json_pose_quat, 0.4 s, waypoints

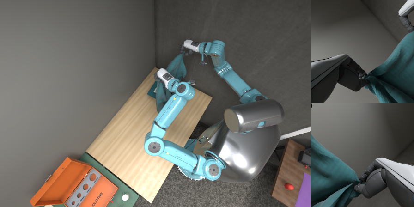R 564 -160 656, 47 7 -88, 87 13 47, 0, tips 15 28 123, 21 43 123, 4 44 124. L 523 84 676, 48 -4 -88, -87 6 -48, 0, tips 16 -34 124, 22 -50 125, 4 -46 125. Base. Camera 196 435 1385, 30 -29 -91, -72 -69 -2
{"right": {"position": [0.564, -0.160, 0.656], "rotation": [0.159, 0.633, 0.734, 0.186], "gripper": 0.000, "thumb": [0.015, 0.028, 0.123], "index": [0.021, 0.043, 0.123], "middle": [0.004, 0.044, 0.124]}, "left": {"position": [0.523, 0.084, 0.676], "rotation": [0.168, -0.661, 0.708, -0.184], "gripper": 0.000, "thumb": [0.016, -0.034, 0.124], "index": [0.022, -0.050, 0.125], "middle": [0.004, -0.046, 0.125]}, "base": [0.000, 0.000, 0.000]}

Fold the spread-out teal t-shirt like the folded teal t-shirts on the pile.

{"right": {"rotation": [0.161, 0.634, 0.734, 0.185], "thumb": [0.020, 0.069, 0.105], "index": [0.017, 0.021, 0.109], "middle": [0.005, 0.033, 0.117]}, "left": {"position": [0.522, 0.084, 0.676], "thumb": [0.021, -0.075, 0.102], "index": [0.017, -0.020, 0.109], "middle": [0.006, -0.033, 0.117]}}
